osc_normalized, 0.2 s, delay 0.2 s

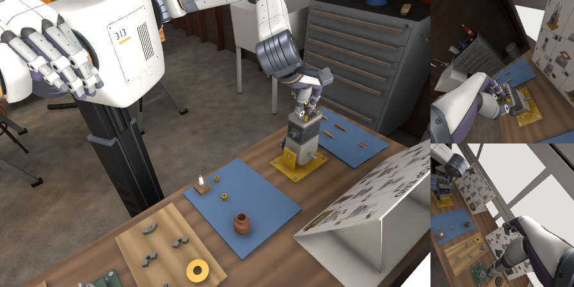R 293 -345 494, 0 0 -100, 100 0 0, 96, tips 15 -12 123, 21 106 124, 4 106 125, -13 107 122, -28 104 102. L 590 40 224, 0 0 -100, -44 -90 0, 8, tips 15 -30 125, 15 -63 125, 7 -43 74, -10 -40 66, -21 -39 60. Base. Camera 659 -577 668, -37 65 -67, 91 41 -10

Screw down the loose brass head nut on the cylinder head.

[0.000, 0.000, 0.000, 0.000, 0.000, 0.000, -1.00, 0.000, 0.000, 0.000, 0.000, 0.000, 0.000, 0.000, 0.000, 0.000, 0.000, 0.000, 0.000, 0.000, 0.000, 0.000, 0.000, 0.000, 0.000, 0.000, 0.000, -0.025, 0.99, 0.000, -0.015, -0.005, -0.003, 0.001, -0.003, 0.000, 0.000, 0.000, 0.000, 0.000, 0.000, 0.000, 0.000, 0.000, 0.000, 0.000, 0.000]
